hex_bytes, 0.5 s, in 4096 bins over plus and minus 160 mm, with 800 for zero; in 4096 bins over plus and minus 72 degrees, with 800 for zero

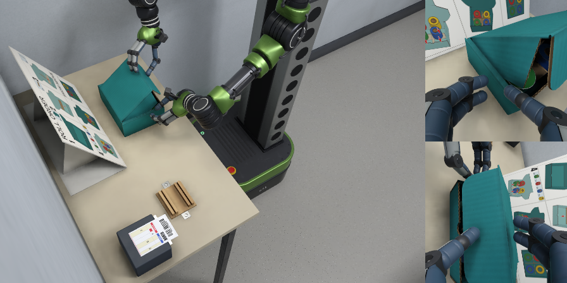R -181 994 982, -23 65 -73, -65 -66 -38, 44, tips 0 -31 146, 12 31 146, -12 30 146. L -123 1066 860, -76 63 16, 15 -8 99, 21, tips 0 19 145, 12 -19 147, -12 -19 146. Base. Camera 1152, 5 82 57, 100 -6 0

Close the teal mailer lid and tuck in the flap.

7927AC8867427FC801A3B8007EF8018008008008008008008097FD801800800800D4580080C80A800800800800800800800800800
